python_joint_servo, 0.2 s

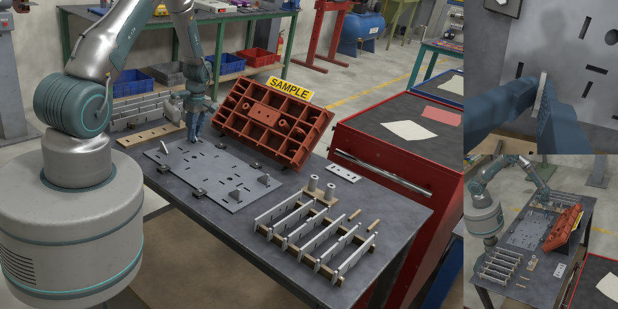R joints -1 44 106 -1 30 -73, 563 12 28, 0 0 -100, -97 26 0, 5. Torso joints 255. Base. Camera -545 -656 692, 80 36 -49, 47 -88 12
arm.servo_j([-0.024, 0.763, 1.854, -0.010, 0.525, -1.276])
arm.gripper.move(0.005)
torso.move(0.255)
base.move(0.000, 0.000, 0.000)

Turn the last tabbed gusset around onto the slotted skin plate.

arm.servo_j([-0.024, 0.772, 1.852, -0.010, 0.518, -1.277])
arm.gripper.move(0.000)
